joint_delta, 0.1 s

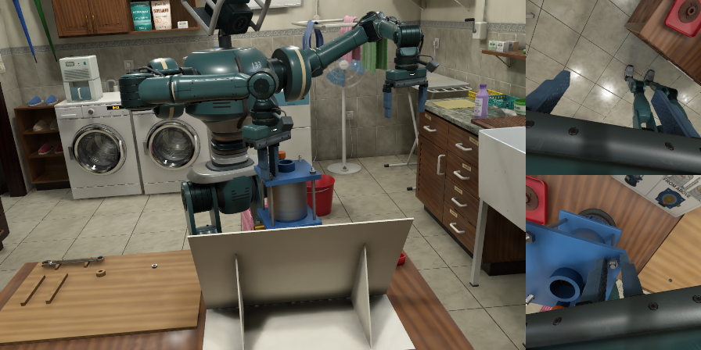R joints 98 23 -93 81 -82 91 -142, 517 -89 1107, 0 1 -100, 34 -94 -1, 19. L joints -18 116 21 105 114 -85 23, 395 406 1168, 0 0 -100, 0 -100 0, 110. Torso joints 489. Base. Camera 1474 -508 1463, -87 37 -33, 41 91 -6

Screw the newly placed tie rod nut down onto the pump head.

R500499500499500500498500 B500500500
